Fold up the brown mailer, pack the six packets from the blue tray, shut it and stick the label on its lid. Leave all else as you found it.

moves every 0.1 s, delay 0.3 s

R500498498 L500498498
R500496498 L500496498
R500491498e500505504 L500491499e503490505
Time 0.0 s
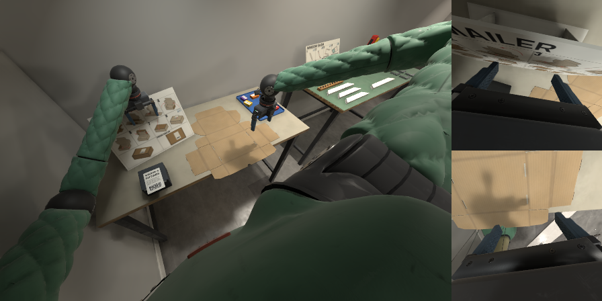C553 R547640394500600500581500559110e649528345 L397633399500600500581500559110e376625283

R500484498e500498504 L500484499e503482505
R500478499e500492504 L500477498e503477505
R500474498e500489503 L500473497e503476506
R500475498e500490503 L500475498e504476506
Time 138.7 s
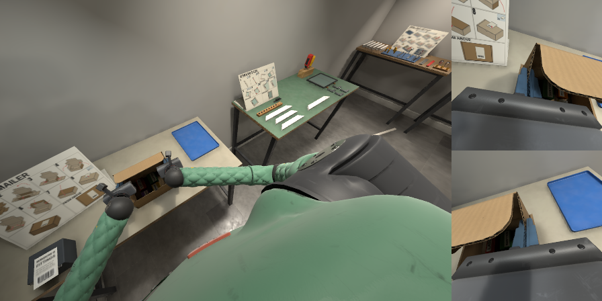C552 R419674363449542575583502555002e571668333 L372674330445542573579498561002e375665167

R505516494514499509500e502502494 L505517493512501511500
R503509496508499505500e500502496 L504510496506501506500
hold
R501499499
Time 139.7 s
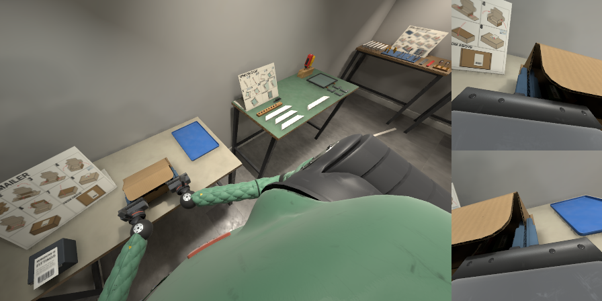C552 R423686358442499582582502558002e579671324 L375685324441499581581499559002e395673155

R501499498500500499540 L502501499500500499500
R504498494499500499540 L505500495499500499500
R509496487498500499540 L509497490498500499500
R522494471498500499532e517500490 L515494481498500498500
R532491455498500497500e526498486 L519494474497500498500
R529485451501497489500e525495492 L517496476495505498500
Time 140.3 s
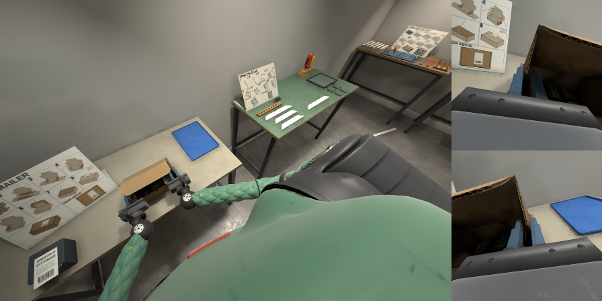C552 R423686357442500582582501558028e579671324 L376686324441500581581499559016e396673154

R517479456505493480500e515492504 L510498483493511498500
R501476470509489472500e501490520 L499501494491515497500
R487474481510487466500e486490531 L491504503489518497500
R482473488511486465500e474489537 L488505508489519497500
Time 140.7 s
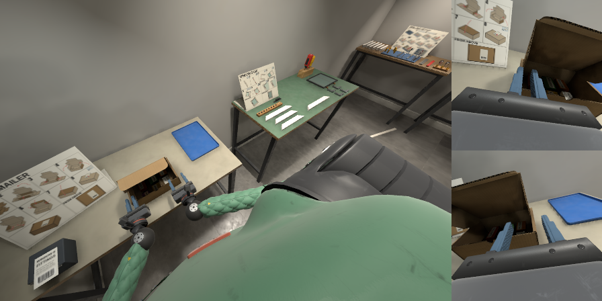C552 R433682341441507580580496559060e589670320 L382684315443506582582499557016e395669146

R483472489511486465500e467488539 L488504507489520497500
R486472488511486466500e460489538 L490503506489520497500
R487470486511485465500e451489537 L490502504489519497500
R487471487511486465500e443488534 L491503503490518497500e448453519
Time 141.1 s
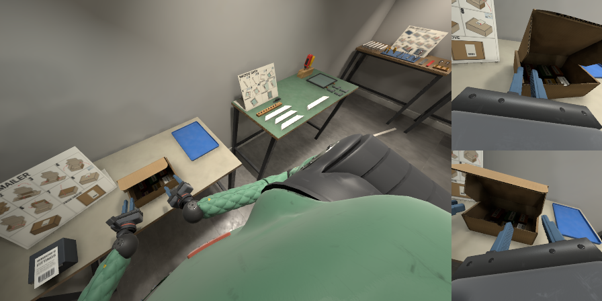C552 R430672331435526571556454568060e585666331 L380686315466521591594503535016e373655143

R485470489510487465500e434486531 L492504503491516497500e458459519
R477468492509487465500e422484529 L494506502494511498500e471472517
R467465496506487467500e412481526 L497508501497506499500
R456466503501491475500 L499508500498503500500
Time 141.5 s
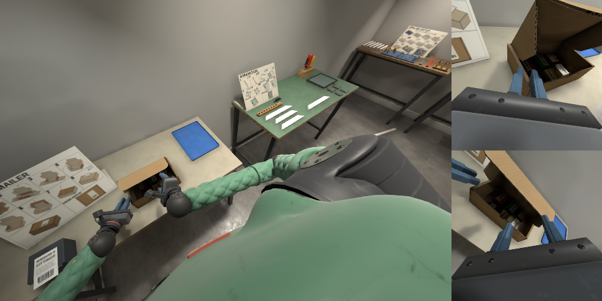C552 R424660326440549564509425565060e566661346 L376688317493536593600502507016e349635148

R449471510496495485500 L501506500
R451485519494498492500 L502505500
R461501525494500495500 L502507500
R473509525496501497500
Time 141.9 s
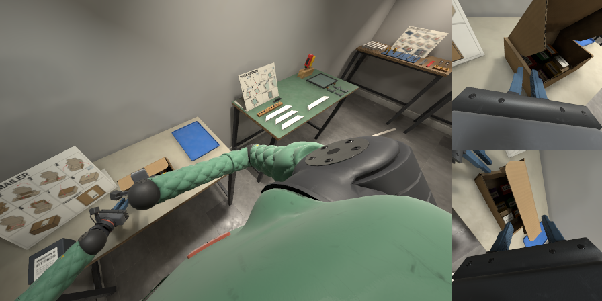C552 R411647324456568559463426557060e533653356 L375692317503542591600500496016e342628152

R484512520498501499500
R494508511
R499502504
hold
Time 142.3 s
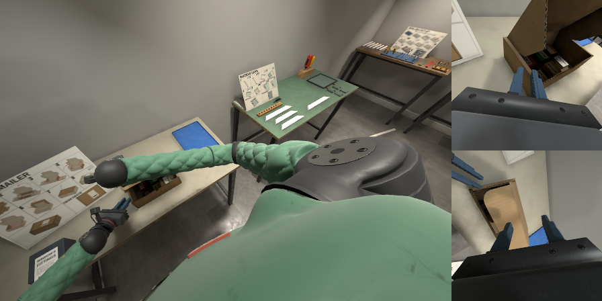C552 R393646334463576553455435562060e518650358 L375692318504541591600500496016e343629153

hold
hold
hold
R502498500
hold
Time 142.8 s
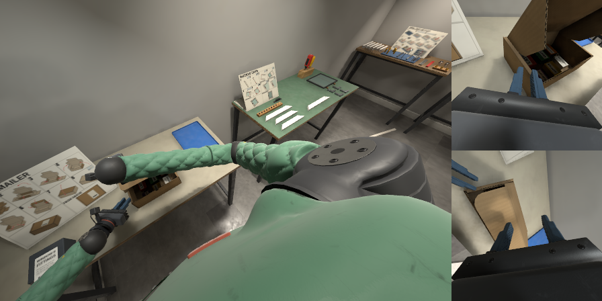C552 R391648337463576553455436562060e518650358 L375692318504541591600499496016e343629152

R502498500
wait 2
R507513495
R512528489
R513535485
R512536484
R510536488
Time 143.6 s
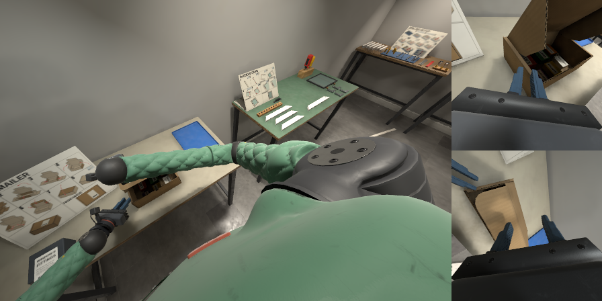C552 R392650336463576553455436562060e520651357 L375692318504541591600499496016e343629152

R508535492499499500500
R502528499
R497522506499500500500e502501499
R493518511495500497500e495498501
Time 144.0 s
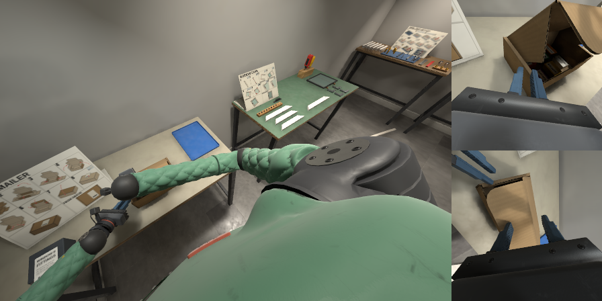C552 R396666330463576553456435562059e527657352 L374692318504541591600499496016e343629152

R492516513491500493500
R494516510487500490500
R498518505484500488500
R500519502486500490500
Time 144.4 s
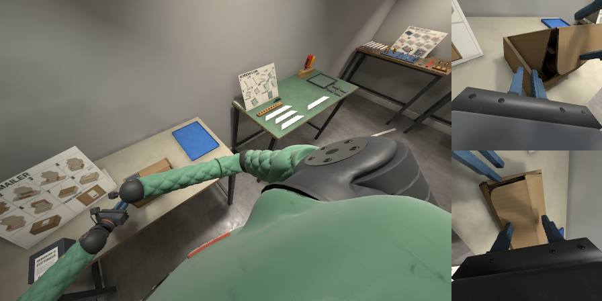C552 R395677332464579549454439564060e529658351 L374692318504541591600499496016e343629153

R501517500490500493500
R502509500
R502503500
hold
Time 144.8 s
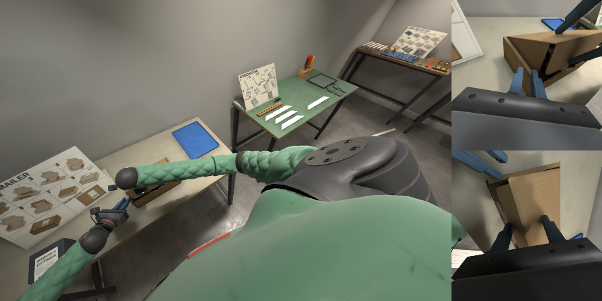C552 R394685334477592532446461575062e525659349 L374692318504541591600499496016e343629153

hold
R505498496498500498515
R508497491496500496500
R508502490493500495500
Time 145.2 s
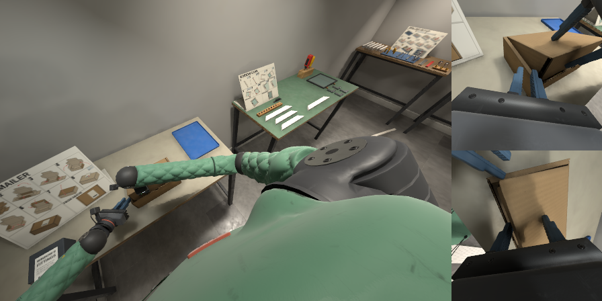C552 R394687334479594528445465576061e525659348 L374692318504541591600499496016e343629153

R507509491492500494500
R506513494494500496500
R505515496496500498500
R503513498
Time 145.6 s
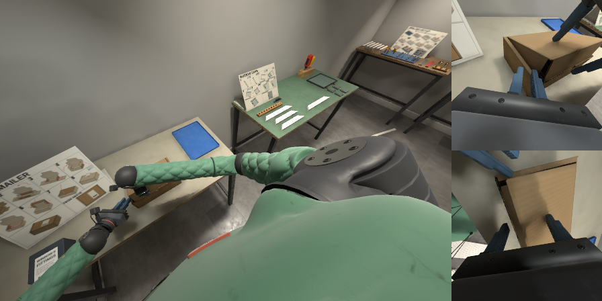C552 R396688331484596523444472578077e525660347 L375692318504541591600499496016e343629152

R502511499
R502510499
R501508500500500499500
R501504500
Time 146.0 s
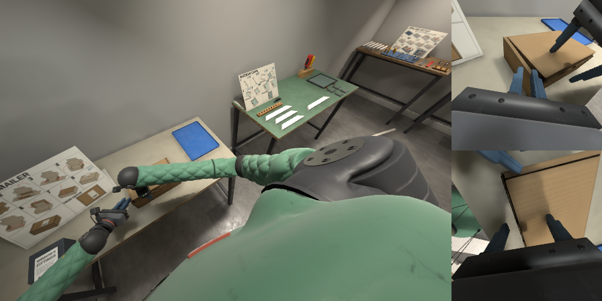C552 R397694329487598517443479579076e526662345 L375692318504541591600499496016e343629152

hold
hold
hold
Le501503504
